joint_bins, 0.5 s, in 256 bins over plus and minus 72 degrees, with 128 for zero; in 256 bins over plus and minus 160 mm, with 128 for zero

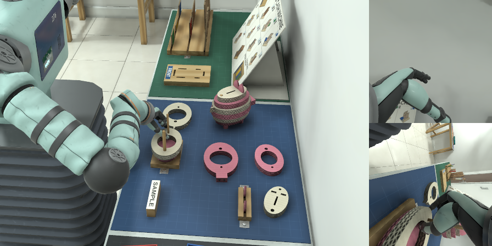R joints 58 35 -85 119 31 -60 25, 363 39 51, 56 2 -83, -6 100 -2, 17, tips 12 19 104, 13 59 105, 5 37 57. L joints 17 90 23 112 121 -54 77, 459 308 516, 30 -85 -44, -95 -25 -17, 81, tips 13 10 103, 18 -89 104, 3 -89 105. Torso joints 281. Base. Camera 520 -980 877, -8 79 -61, 100 9 -2

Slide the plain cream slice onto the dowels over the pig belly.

129 128 129 129 130 127 128 66 128 122 129 128 134 129 128 128 128 128 128 128 128 128 128 128 255 128 128 128 128 128 128 128 128 128 128 128 128 128
